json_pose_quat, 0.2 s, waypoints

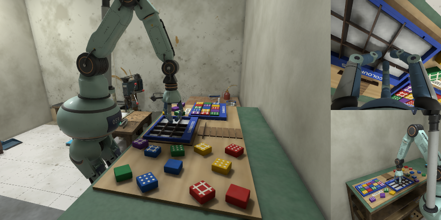R 386 -3 51, 0 -2 -100, 3 100 -2, 22, tips 0 -19 146, 17 10 146, -16 10 146. Base. Camera 597 -852 366, -27 92 -29, 96 26 -5
{"arm": {"position": [0.386, -0.003, 0.051], "rotation": [0.001, 0.016, 1.000, -0.010], "gripper": 0.022, "thumb": [0.000, -0.019, 0.146], "index": [0.017, 0.010, 0.146], "middle": [-0.016, 0.010, 0.146]}, "base": [0.000, 0.000, 0.000]}

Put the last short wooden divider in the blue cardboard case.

{"arm": {"position": [0.396, -0.005, 0.064], "rotation": [0.001, 0.077, 0.997, -0.010], "gripper": 0.023, "index": [0.017, 0.010, 0.147], "middle": [-0.017, 0.010, 0.146]}}
